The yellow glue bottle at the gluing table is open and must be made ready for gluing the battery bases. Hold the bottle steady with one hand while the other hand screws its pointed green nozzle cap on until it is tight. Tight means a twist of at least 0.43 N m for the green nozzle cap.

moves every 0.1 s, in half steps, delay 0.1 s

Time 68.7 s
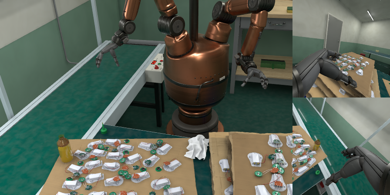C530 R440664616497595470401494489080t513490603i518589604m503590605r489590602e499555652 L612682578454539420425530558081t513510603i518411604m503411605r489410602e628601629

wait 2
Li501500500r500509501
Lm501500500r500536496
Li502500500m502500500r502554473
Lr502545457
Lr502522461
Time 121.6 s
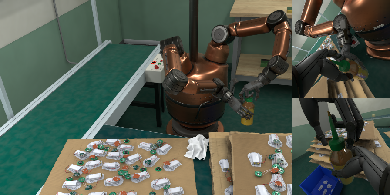C530 R616729591585553493492501400047t509513605i518570606m504575605r490577602e521675582 L614709591500600501600501491048t513491605i520431605m505431605r492466555e660635652

L496498499500474500500
Rt505530492 L497500500500458500500
R499498502 L499498502498448499500
L499498502500452500500
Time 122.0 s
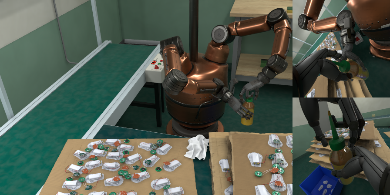C530 R616729591585553493492501400047t510513605i518570606m504574605r490577602e521675582 L614709591500600501600500504047t513491605i520431605m505431605r492466555e661632655

L499498502500464500500
L498500499500478500500
Rt505530493m499490499r500498500 L498500499500490500500
hold
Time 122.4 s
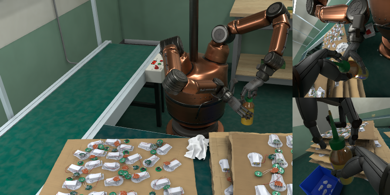C530 R616729591585553493492501400047t511513605i518570606m504574605r489577602e521675582 L613709591499600501594500535047t513491604i520431605m505431605r492466556e661627659

hold
hold
hold
Rt504531492i499484499m500491499r499500500
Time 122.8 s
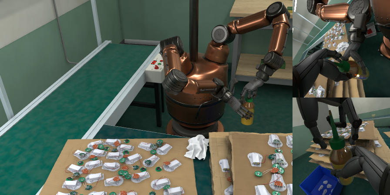C530 R616729591585553493492501400047t512513605i518570606m503574605r490576602e521675582 L613709591499600501593500537047t513491604i520431605m505431605r492466556e661626659

hold
hold
Rr500498500
hold
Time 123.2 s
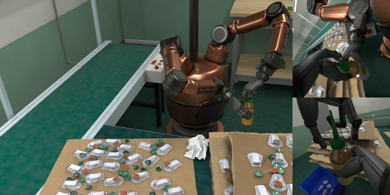C530 R616729591585553493492501400047t513513605i517570606m503574605r489577602e521675582 L613709591499600501593500537047t513491604i520431605m505431605r492466556e661626659

hold
Rr501500500 L502498501
hold
L500498500
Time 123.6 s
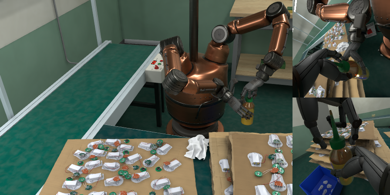C530 R616729591585553493492501400047t513513605i517570606m503574605r489576602e521675582 L613709591499600501593500537047t513491604i520431605m505431605r492466556e661626659

Rr500498500
hold
Lt500493500i500507500m500507500
Rt503531492r500501500 L500498500498498499500t500488500i500512500m500512500
L503498500t500488500i500512500m500512500
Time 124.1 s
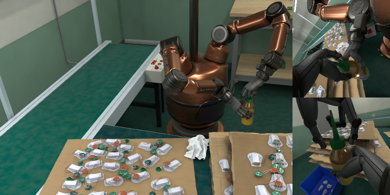C530 R616729591585553493492501400047t513513605i517570606m503574605r489576602e521675582 L613709591499600501593500537045t513490605i520432605m505432605r492466556e661626659

L502498501t500489500i500512500m500512500
Rt503530493r500497501 Lt500500499i500501500m500501500
Lt501484495i498507497m500507496r500500499
Lt503468488i497514495m499514493r500500497
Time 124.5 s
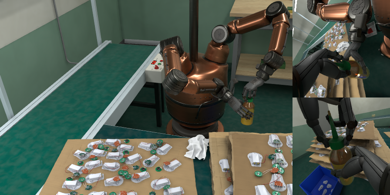C530 R616729591585553493492501400047t512513605i518570606m503574605r489577602e521675582 L614709590500600500593500538028t513483605i521442606m505441606r492466556e661626659

Rr500496500 Lt505461482i497520493m499519491
L500498500
Lt503469488i498517495m500517494r500500498
Rr500500499 Lt502472489i498516495r500500498
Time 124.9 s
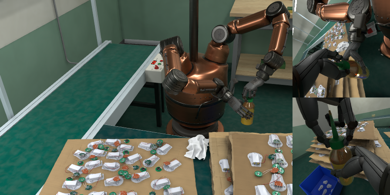C530 R616729591585553493492501400047t513513605i517570606m503574605r489575602e521675582 L614709591500600500593500538025t513479604i520442605m504441605r492466553e661626660

Lt503468486i498518494m501518492r500500498
Lt503464483i498519493m501520491r500500498
Rm501491499r500501500 Lt502471488i498515495m501516493r500500498
Lt501473490i498514496m499515494r500500498
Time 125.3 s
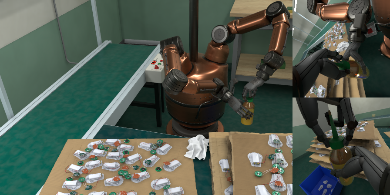C530 R616729591585553493492501400047t513513605i517570606m503574605r489576602e521675582 L614709590500600500593500538025t513479604i520443605m505441605r492466551e661626659

Lt502469487i497516495m499517493r500499498
Rr500497501 Lt503465484i497518494m499519492
Lt501472490i498514496m500515494
Lr500499499
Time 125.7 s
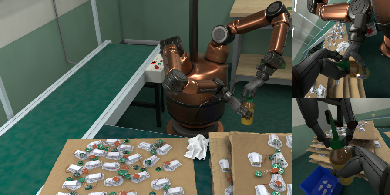C530 R616729591584553493491501400047t513513605i518570606m504574605r489576602e521675582 L614709590500600500592500538025t513479604i520443605m506441605r492465548e661626659

L500498500500502500500
Rr500497500 L500498500500506500500t502471488i497515495m499516493r500499499
L500500500500508500500t502467485i497517494m499518492
L500500500500512500500t503464483i497519493m499520491
Rt502531492r500499500 L502498501500514500500t503462482i497520493
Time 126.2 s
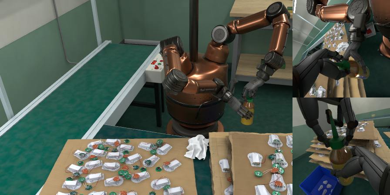C530 R616729591584553493491501400047t513513605i517570606m504574605r489576602e521675582 L614709590500600500594500535025t514480604i521443605m505441605r492464547e661627659

L500498500500514500500m499521491
L499500502500514500500t501463482
L499500502500514500500
L500498500500514500500
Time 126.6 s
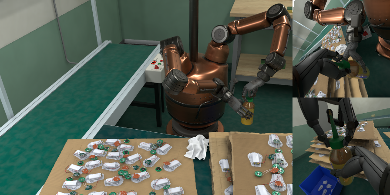C530 R616729591584553493491501400047t513513605i517570606m504574605r489576602e521675582 L614709590500600500597500526024t516479604i521443605m504442605r492464547e661629658

L500498500500512500500
L502500501500512500500
L500500503498512499500t497463482i497520492m501519491
L499498502500510500500
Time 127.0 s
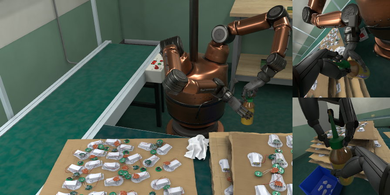C530 R616729591584553493491501400047t513513605i517570606m504574605r489576602e521675582 L614709590500600500598500518024t517479604i520443605m503443605r492464547e661631656

Rt501531492 L500498500500510500500
L500500500500510500500
L500500503501508498500t495463482
L500498503
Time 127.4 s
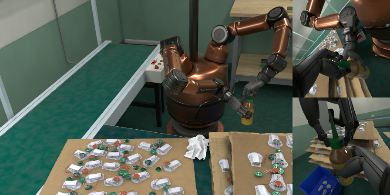C530 R616729591584553492491501400047t513513605i517570606m504574605r489576602e522675582 L614709590500600500599500511024t518479604i520442605m503443605r492464547e661632655

L499498502500502500500
Lt495463482
hold
L502498501500506500500
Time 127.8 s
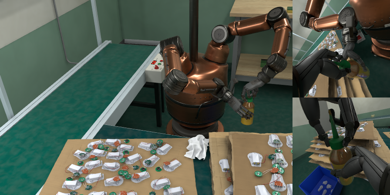C530 R616729591584553492491500400047t513513605i517570606m504574605r489576602e522675582 L614709590500600500600500509024t517479604i520442605m503443605r492464547e661632655

L502498501500510500500t494463482
L502500501500510500500
L499500502501510498500
Rt500531492r501498500 L499498502501510498500t493463482
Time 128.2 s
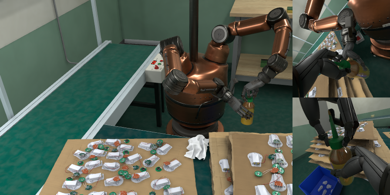C530 R616729591584553492490500400047t513513605i517570606m504574605r489576602e522675582 L614709590500600500600500505024t517479604i520442605m503443605r492464547e661633654

L500498503500512500500
L500500503500512500500
L500500503500512500500t492463481m502520490
L499500502501512498500
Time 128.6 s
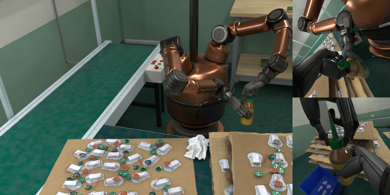C530 R616729591584553492490500400046t513513605i517570606m504574605r490576602e522675582 L614709590500600500600500499024t516479604i520442605m503443605r492464547e661634653

L499500502501512498500
L500500503501512498500t491463481m500519491
L500498503500512500500
L500498503500512500500
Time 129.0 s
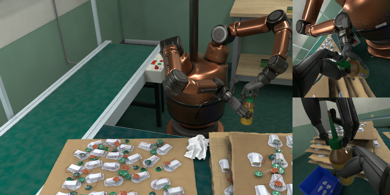C530 R616729591584553492490500401046t513513605i517570606m504573605r490576602e522675582 L614709590500600500600500494025t516479604i520442605m505442605r492464547e660635652

L502500501500512500500
hold
Rt499530493m500492500r500499500
hold
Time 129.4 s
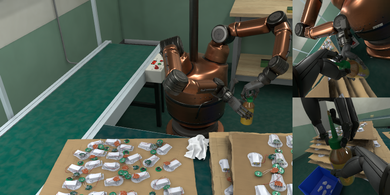C530 R616729591584553491490500401046t513513605i517570606m504573605r490576602e522675582 L614709590499600500599501488024t516479604i519442605m504442605r492464547e660636651

hold
Lt496471489i499515496m501515494
Lt497492498i500504499m501504499
Lt500501500i500499500m500499500
L499498502t498503500i500497500m500496500
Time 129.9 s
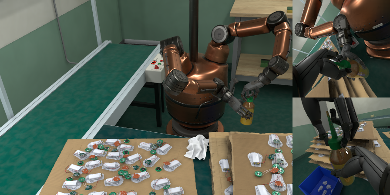C530 R616729591584553492490500400046t512513605i517570606m504573606r490576602e522675582 L614709590499600500599501488026t519480604i520441605m504443605r492464547e660636651

Rr500497500 Lt496506500i500495500m500494500
Rt503530493m500492499r500495500 Lt495516500i500485500m501483500r500501504
Lt496514500m501486500
Rt505529493i500485499r499496500 Lt497508500i500493500m501492500r500500505
